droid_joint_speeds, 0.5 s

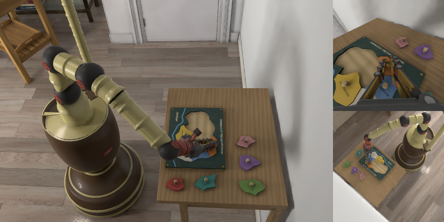R joints -2 8 65 47 62 61 71, 715 236 50, 17 78 -61, 98 -22 -1, 13. Torso joints 47. Camera 1145 -432 1239, -46 45 -77, 76 65 -8

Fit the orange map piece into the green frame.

[0.00, 0.02, -0.01, -0.01, 0.00, 0.00, 0.00, 1.00, 0.000]
